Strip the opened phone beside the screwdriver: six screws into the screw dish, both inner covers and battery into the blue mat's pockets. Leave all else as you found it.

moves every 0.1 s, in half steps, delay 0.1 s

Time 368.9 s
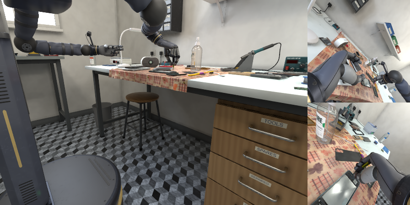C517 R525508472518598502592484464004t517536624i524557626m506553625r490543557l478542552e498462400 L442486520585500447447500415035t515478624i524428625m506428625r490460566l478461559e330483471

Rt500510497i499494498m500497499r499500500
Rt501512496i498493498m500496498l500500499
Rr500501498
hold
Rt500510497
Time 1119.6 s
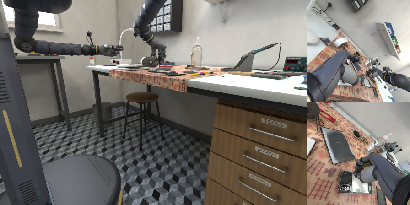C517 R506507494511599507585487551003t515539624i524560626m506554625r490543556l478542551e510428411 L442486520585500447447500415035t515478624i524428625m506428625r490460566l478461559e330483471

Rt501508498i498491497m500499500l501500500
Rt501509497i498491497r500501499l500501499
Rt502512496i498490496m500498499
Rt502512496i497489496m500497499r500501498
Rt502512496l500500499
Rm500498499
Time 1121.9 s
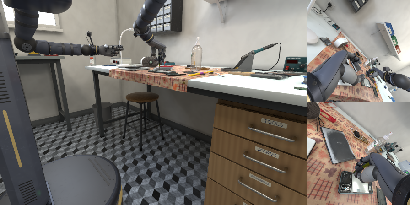C517 R506507494511599507585488551003t516539624i524560625m506554625r490543556l478542551e510429411 L442486520585500447447500415035t515478624i524428625m506428625r490460566l478461559e330483471

R500506500t502509497r500500499
Rl500500499
Ri499492497
Rm501500500
Rt501507498m501501500
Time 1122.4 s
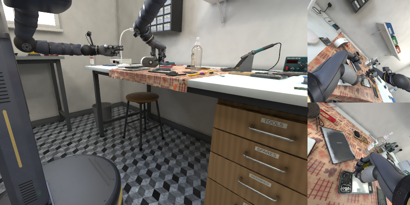C517 R506508494511599507585487551002t515539624i524559626m506553625r490543556l478542551e510429411 L442486520585500447447500415035t515478624i524428625m506428625r490460566l478461559e330483471

Rt502507498i498491497
Rt502508497
Rt502509497i497490496
Rm500499500
Rt502510497i497489496
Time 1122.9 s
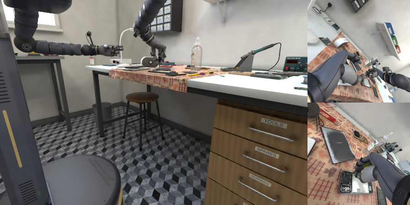C517 R506508494511599507585487551002t516539624i524559625m506554625r490543556l478542551e510429411 L442486520585500447447500415035t515478624i524428625m506428625r490460566l478461559e330483471

Rt502512496
Ri498488496m500499500
Rt502511496i498490496
Rt502510497
Rt502509497i498491497m500501500
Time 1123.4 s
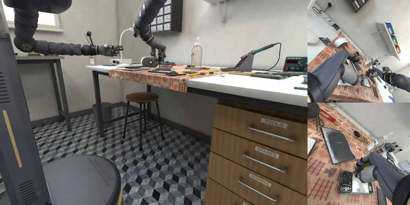C517 R506508494511599507585487551002t515539624i524559625m506553625r490543556l478542551e510429411 L442486520585500447447500415035t515478624i524428625m506428625r490460566l478461559e330483471

hold
R498504499t502508497
R499510497
R500518496i498490496
Rt502510497i497488496m500499500
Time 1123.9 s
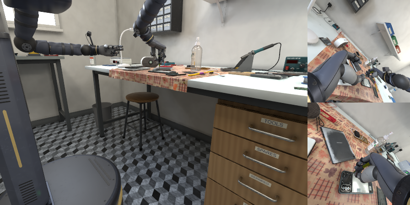C517 R506508494511599507585487551002t516540624i524560625m506554625r490543556l478542551e510429411 L442486520585500447447500415035t515478624i524428625m506428625r490460566l478461559e330483471

Rt503512496i497488495m500498500
Rt503513496i497487495
hold
Rt503512496i498489496
hold
Rt502509497i498491497m500501500
Rt502508497
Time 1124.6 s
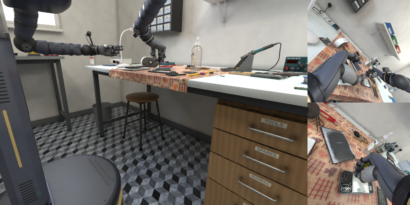C517 R506508494511599508585486551001t516540624i524559625m506553625r490543556l478542551e510429411 L442486519585500447447500415035t515478624i524428625m506428625r490460566l478461559e330483471

R501516498i498492497
hold
Rt502510497i498489496m500499500
Rt503513496i497487496m500498500
Ri497487495
hold
Rt502511496i498489496m501500500
Rt502508497i499492497m501501500
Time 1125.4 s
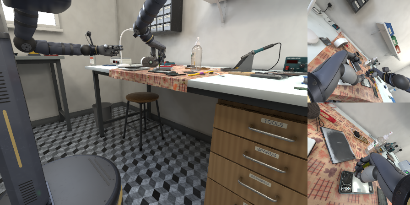C517 R506508494511599508585487551001t516540624i524559625m506553625r490543556l478542551e510430411 L441486519585500447447500415035t515478624i524428625m506428625r490460566l478461559e330483471

R500518496497496501500t502507498
R499518497497492501500t502506498i498493497m500501500
R501518498499486502500t502508498i497490497e505498492
R502518497499482502500t502509497i497489496m500499500e507492493
R502518497497480501500t502512496i498488496e509496487
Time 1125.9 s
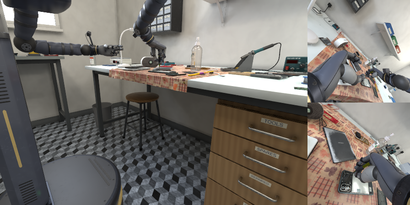C517 R506508494511599508582486556002t516539624i524560625m506553624r490543556l478542551e511429410 L441486519585500447447500415035t515478624i524428625m506428625r490460566l478461559e330483471

R503518495496476502500i498489496e511502479
R502518494498472503500t502511496i498490497e513498475
R503518495499468502500t502510497e512492482
R503518495497466501500t502509497i498491497m500501500
R503518495497466501500t502508498
